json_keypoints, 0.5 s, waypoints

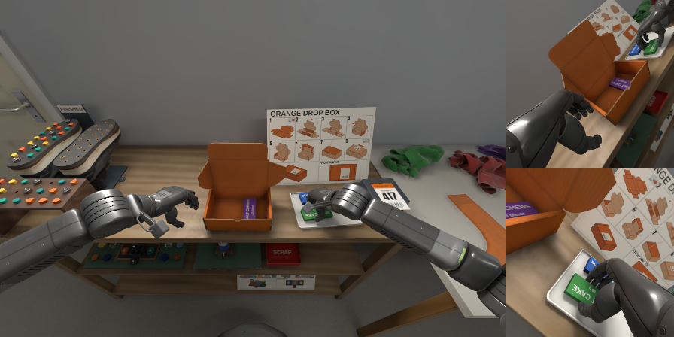R 480 -215 825, 0 -3 -100, 99 17 0, 39, tips 16 19 124, 21 73 125, 4 74 125, -13 73 122, -28 70 109. L 407 191 919, 12 -14 -98, -89 43 -17, 45, tips 15 -17 124, 21 -77 126, 4 -77 126, -12 -78 122, -28 -80 109. Base. Head 0 42. Camera 88 1 1408, 73 0 -69, 0 -100 0
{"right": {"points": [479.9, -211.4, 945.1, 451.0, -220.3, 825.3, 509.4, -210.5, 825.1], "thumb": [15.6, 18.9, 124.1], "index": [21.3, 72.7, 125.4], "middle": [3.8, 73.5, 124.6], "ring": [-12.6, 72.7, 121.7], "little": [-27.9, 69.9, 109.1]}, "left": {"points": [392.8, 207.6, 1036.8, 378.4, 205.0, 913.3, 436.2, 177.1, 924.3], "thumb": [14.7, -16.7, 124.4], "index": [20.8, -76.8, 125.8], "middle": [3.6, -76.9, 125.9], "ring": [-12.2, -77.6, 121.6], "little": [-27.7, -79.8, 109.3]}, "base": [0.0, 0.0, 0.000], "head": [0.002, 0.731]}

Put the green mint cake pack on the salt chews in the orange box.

{"right": {"points": [470.3, -179.3, 1003.9, 452.3, -192.7, 884.0, 491.9, -173.2, 884.0], "thumb": [14.6, 29.9, 122.1], "index": [21.1, 65.4, 124.2], "middle": [3.8, 71.4, 124.1], "ring": [-12.4, 70.6, 120.9], "little": [-27.8, 69.4, 109.0]}, "left": {"points": [393.0, 207.4, 1036.9, 378.7, 204.8, 913.4, 436.4, 177.0, 924.4], "thumb": [14.8, -16.4, 124.4], "ring": [-12.1, -77.8, 121.6], "little": [-27.7, -80.0, 109.3]}}
